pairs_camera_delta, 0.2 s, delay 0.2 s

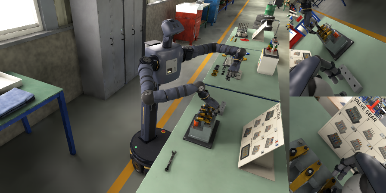R 431 112 1352, -3 85 52, 98 12 -14, 18, tips 13 34 123, 24 67 125, 6 66 125, -10 40 66, -22 39 59. L 685 -148 1675, -3 85 52, 62 -40 67, 23, tips 15 -27 124, 24 -66 125, 6 -66 125, -9 -40 66, -21 -39 59. Base. Camera 1823, 3 -85 -53

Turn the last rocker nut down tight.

R: position x=-12 y=-4 z=+8 rotation rx=+0.0 ry=-0.1 rz=-0.1 grip=+8 thumb thumb_x=+0 thumb_y=-8 thumb_z=+2 index index_x=+0 index_y=+0 index_z=+0 middle middle_x=+0 middle_y=+0 middle_z=+0 ring ring_x=+0 ring_y=+0 ring_z=+0 little little_x=+0 little_y=+0 little_z=+0 | L: position x=+0 y=-1 z=+0 grip=-1 thumb thumb_x=+0 thumb_y=+0 thumb_z=+0 index index_x=+0 index_y=-1 index_z=+0 middle middle_x=+0 middle_y=-1 middle_z=+0 ring ring_x=+0 ring_y=+0 ring_z=+0 little little_x=+0 little_y=+0 little_z=+0 | base forward=+0 left=+0 turn_left=+0.0
